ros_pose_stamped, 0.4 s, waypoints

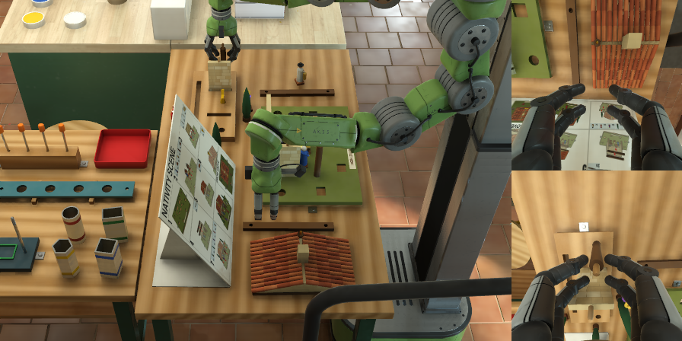R 603 -372 117, 0 0 -100, -100 0 0, 22, tips 18 -19 146, 18 19 146, -18 20 146, -18 -20 146. L 480 296 156, -1 1 -100, 1 100 1, 34, tips 18 25 146, 18 -25 146, -18 -25 146, -18 25 146. Base. Camera 517 1375 1383, -1 -70 -71, -100 1 1
right_pose: {position: {x: 0.6035, y: -0.3721, z: 0.1173}, orientation: {x: 0.708, y: -0.706, z: 0.000, w: 0.001}}
right_gripper: {position: 0.0224}
right_thumb: {thumb_x: 0.0183, thumb_y: -0.0191, thumb_z: 0.1464}
right_index: {index_x: 0.0184, index_y: 0.0193, index_z: 0.1462}
right_middle: {middle_x: -0.0184, middle_y: 0.0200, middle_z: 0.1462}
right_ring: {ring_x: -0.0184, ring_y: -0.0196, ring_z: 0.1464}
left_pose: {position: {x: 0.4796, y: 0.2958, z: 0.1561}, orientation: {x: -0.005, y: -1.000, z: -0.004, w: 0.004}}
left_gripper: {position: 0.0337}
left_thumb: {thumb_x: 0.0182, thumb_y: 0.0249, thumb_z: 0.1465}
left_index: {index_x: 0.0184, index_y: -0.0248, index_z: 0.1464}
left_middle: {middle_x: -0.0184, middle_y: -0.0247, middle_z: 0.1465}
left_ring: {ring_x: -0.0184, ring_y: 0.0247, ring_z: 0.1465}
base: {forward: 0.0000, left: 0.0000, turn_left: 0.000}

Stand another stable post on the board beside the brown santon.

right_pose: {position: {x: 0.6040, y: -0.3719, z: 0.1161}, orientation: {x: 0.708, y: -0.707, z: 0.001, w: 0.000}}
right_gripper: {position: 0.0000}
right_thumb: {thumb_x: 0.0183, thumb_y: 0.0050, thumb_z: 0.1364}
right_index: {index_x: 0.0184, index_y: -0.0142, index_z: 0.1307}
right_middle: {middle_x: -0.0184, middle_y: -0.0135, middle_z: 0.1309}
right_ring: {ring_x: -0.0184, ring_y: 0.0131, ring_z: 0.1310}
left_pose: {position: {x: 0.4795, y: 0.2959, z: 0.1561}, orientation: {x: -0.005, y: -1.000, z: -0.004, w: 0.003}}
left_gripper: {position: 0.0333}
left_thumb: {thumb_x: 0.0182, thumb_y: 0.0250, thumb_z: 0.1464}
left_index: {index_x: 0.0184, index_y: -0.0245, index_z: 0.1465}
left_middle: {middle_x: -0.0184, middle_y: -0.0244, middle_z: 0.1462}
left_ring: {ring_x: -0.0184, ring_y: 0.0243, ring_z: 0.1462}
base: {forward: 0.0000, left: 0.0001, turn_left: 0.000}
